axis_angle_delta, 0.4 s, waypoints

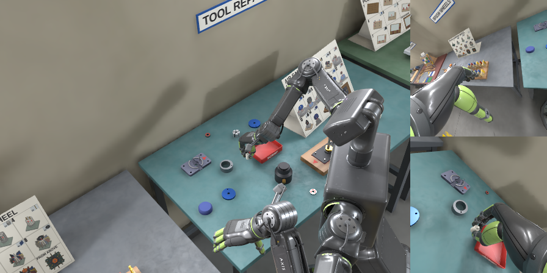R 441 -265 948, 1 -1 -100, 89 -45 1, 7, tips 15 33 124, 25 56 126, 6 54 125, -10 43 56, -22 41 51. L 291 341 1248, 0 0 -100, -100 0 0, 96, tips 15 12 123, 21 -106 124, 4 -106 125, -13 -107 122, -28 -104 102. Base. Camera 88 928 2266, 30 -66 -69, -94 -33 -10

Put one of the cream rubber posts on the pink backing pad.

right position: 0.1 0.0 0.1; gripper: 0.0; thumb: 0.3 1.2 -0.4; index: -0.2 -0.9 -0.3; middle: 0.0 -0.2 -0.1; ring: 0.0 0.0 0.0; little: 0.1 -0.1 0.1
left position: 0.1 -0.2 0.0; rotation: 0.97 0.11 0.24 0.1
base: -1.8 0.8 -4.7
